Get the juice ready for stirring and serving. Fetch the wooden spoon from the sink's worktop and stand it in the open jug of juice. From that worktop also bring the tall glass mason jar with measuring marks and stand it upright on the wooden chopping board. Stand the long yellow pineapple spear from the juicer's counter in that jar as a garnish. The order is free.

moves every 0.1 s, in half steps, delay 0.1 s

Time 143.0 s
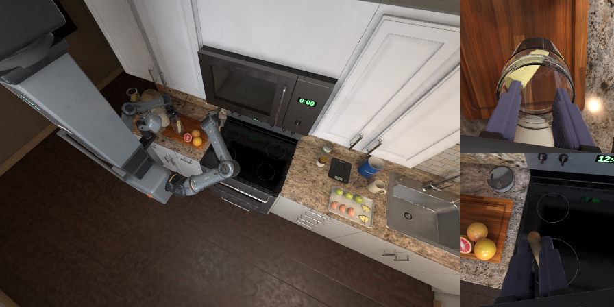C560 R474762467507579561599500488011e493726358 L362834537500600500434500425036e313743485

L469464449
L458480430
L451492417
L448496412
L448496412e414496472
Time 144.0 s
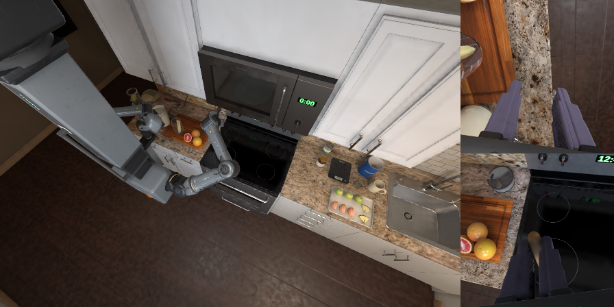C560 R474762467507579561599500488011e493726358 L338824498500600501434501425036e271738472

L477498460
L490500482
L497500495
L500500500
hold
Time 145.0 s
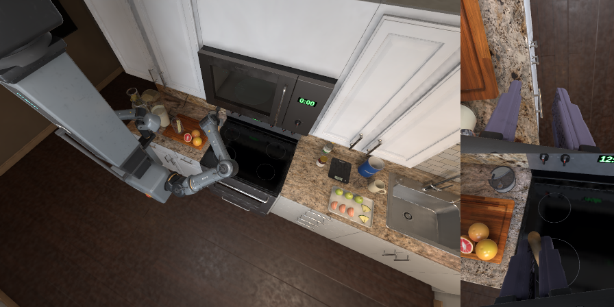C560 R471762468507579561599500488011e491726359 L330824489500600500434500425036e262741470

B499533500
B499540500
B499547500
B499552500
B499557500
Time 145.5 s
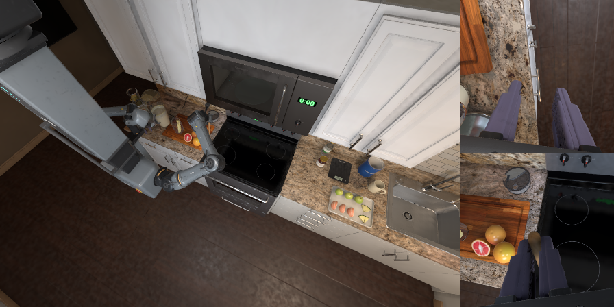C560 R452762478507579561599500488011e473726367 L311824499500600500434500425036e244741478

B498561500
B498564500
B498566500
B498568499
B498570499
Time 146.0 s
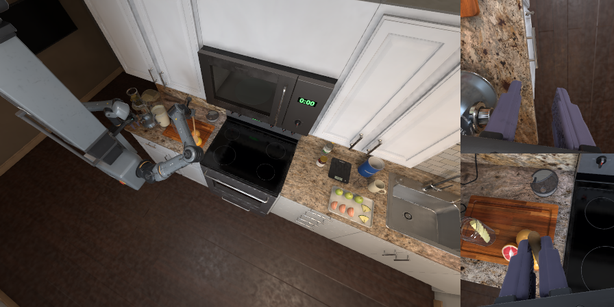C560 R420762493507579561599500488011e442726382 L279824514500600500434500425036e213741493

B498570500
B498568500
B499566500
B499564500
B498561500
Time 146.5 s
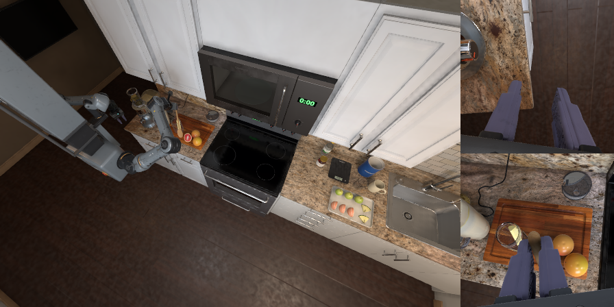C560 R386762509507579561599500488011e407726398 L244824530500600500434500425036e179741509

B498557500
B498552500
B499546500
B499540500
B499533500
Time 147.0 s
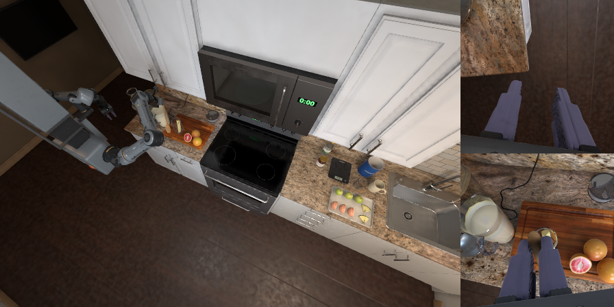C560 R359762521507579561599500488011e380726411 L218824543500600500434500425036e151741522

B499526500
B500519500
B500512500
hold
hold
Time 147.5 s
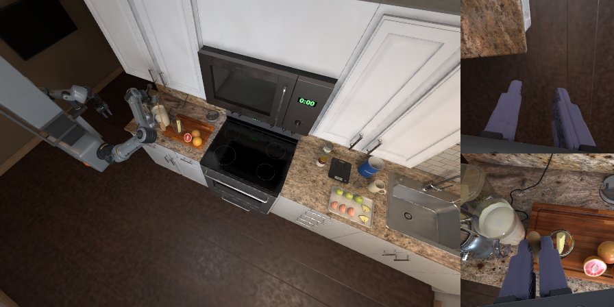C560 R349762526507579561599500488011e368726417 L207824548500600500434500425036e139741528

hold
hold
hold
hold
R490490507507496500500
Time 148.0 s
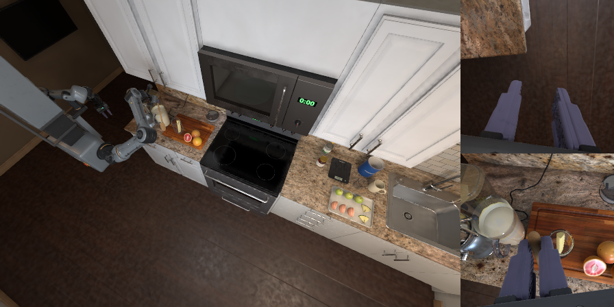C560 R349762526507579561599500488011e368726416 L208824547500600500434500425036e139741528

R476480514516494501500
R460466526528490502500
R447454535540484501500
R439452538546482502500
R436456538548482503500
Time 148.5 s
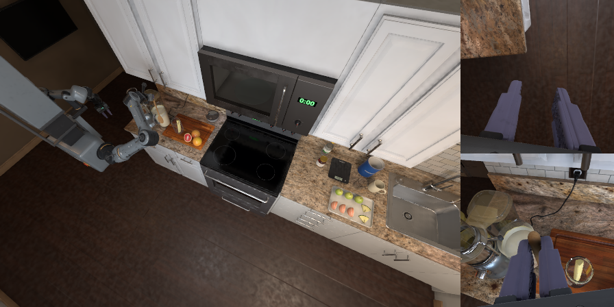C560 R339754533500561579600502498011e370729414 L208824547500600500434500425036e139741528

R437474539548482503500e519538492
R440496540547484501500e520544501
R448522534543486502500e522554507
R461544528534488500500e520554511
R478564521522494499500
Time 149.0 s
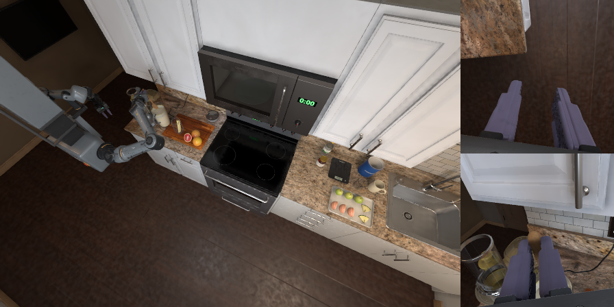C560 R323752543487523596599501513011e375741414 L208824547500600500434500425036e139741528

R489578515510498500500
R495586513
R498588511
R498588511e505538518
R498590511e502536523
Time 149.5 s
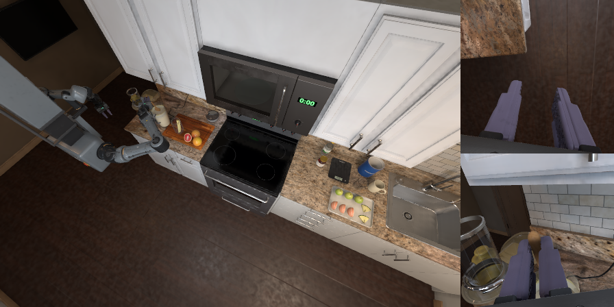C560 R321774547485517597599500515011e378753418 L208824547500600500434500425036e139741528

R499588513e503540522
R498588511e500542527
R498588511e498540528
R498588511e498540528
R499580508
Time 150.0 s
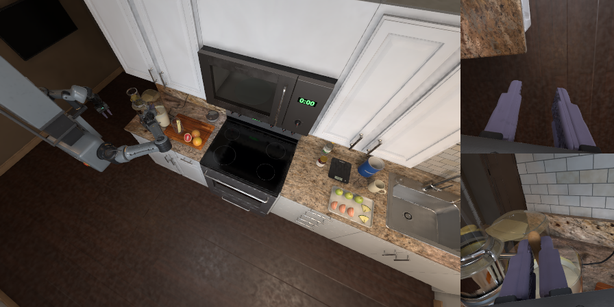C560 R320799550485517597599500515011e379764425 L208824547500600500434500425036e139741528

R499568508
R500554507
R499540506
R500526503
R498516501500500500529
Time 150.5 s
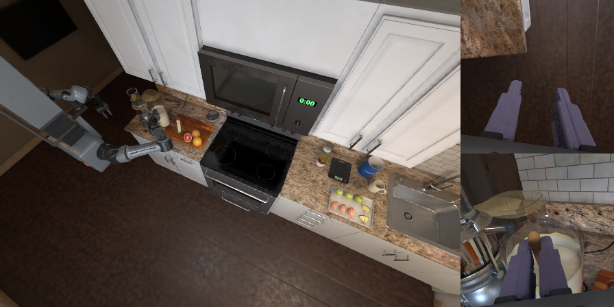C560 R320815552485516597599500515011e378773431 L208824547500600500434500425036e139741528

hold
R500508500
hold
hold
hold
